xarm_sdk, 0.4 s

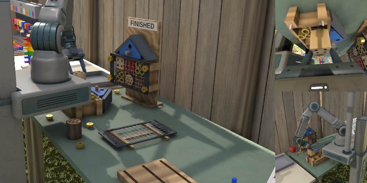R 321 225 163, -11 -70 -71, 99 -16 0, 59. Base. Camera -557 -1234 597, 63 72 -30, 76 -65 3
arm.set_servo_cartesian([320.6, 224.8, 162.9, 179.7, 44.8, 80.7])
arm.set_gripper_position(456)
base.move(0.0, 0.0, 0.0)

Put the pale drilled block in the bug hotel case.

arm.set_servo_cartesian([321.0, 223.4, 157.2, 179.6, 44.7, 80.5])
arm.set_gripper_position(394)
